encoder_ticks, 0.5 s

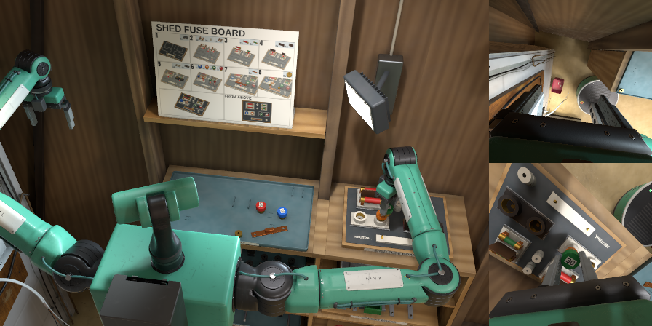R joints 98 83 -86 98 -87 101 -33, 496 -568 111, 0 1 -100, -75 66 0, 33. L joints 150 63 -124 89 115 -112 24, 499 477 342, 0 0 -100, 0 -100 0, 110. Torso joints 497. Base. Camera -673 -312 1387, 71 12 -69, 15 -99 -2
3161,2993,1067,3163,1057,3198,1672,33,3760,2760,641,3065,3360,774,2319,110,497,0,0,2048

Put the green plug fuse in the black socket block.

3125,2997,1072,3008,1021,3173,1294,0,3760,2760,641,3065,3360,774,2318,110,497,0,0,2048
